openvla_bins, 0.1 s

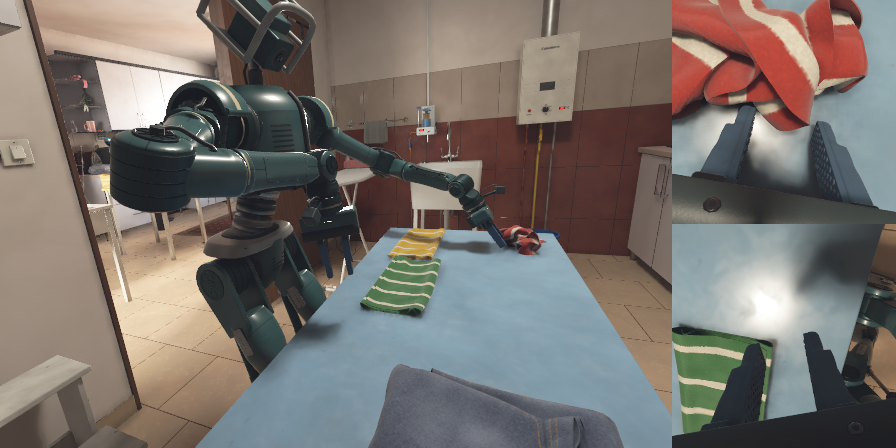R 7 92 674, 20 96 21, -98 18 10, 31. L 509 51 1027, 59 81 -3, -40 26 -88, 44. Base. Camera 1172, -8 -96 -25

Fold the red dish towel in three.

128 128 128 128 128 128 72 129 129 128 128 128 128 102 128 128 128
